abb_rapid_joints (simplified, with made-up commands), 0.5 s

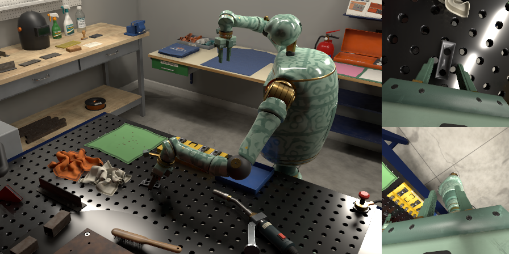R joints 122 59 -95 111 -116 129 -137, 406 -287 366, 0 -1 -100, -58 -81 0, 42. L joints 22 48 -21 92 67 -82 40, 511 411 22, 42 0 -91, 2 -100 1, 50. Torso joints 388. Base. Camera -92 1675 1026, 29 -84 -47, -94 -33 1
T_ROB_R: MoveAbsJ [122.4,58.8,-94.8,110.6,-116.3,128.7,-137.3], v10, fine, tool0;
T_ROB_R: g_MoveTo 41.7;
T_ROB_L: MoveAbsJ [21.8,47.5,-20.5,91.7,66.6,-81.6,40.4], v10, fine, tool0;
T_ROB_L: g_MoveTo 50.2;
Set_torso [388.0];
Set_base [0.0,0.0,0.0];

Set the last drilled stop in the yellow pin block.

T_ROB_L: MoveAbsJ [39.3,41.2,-28.3,74.1,80.8,-105.1,43.2], v150, fine, tool0;
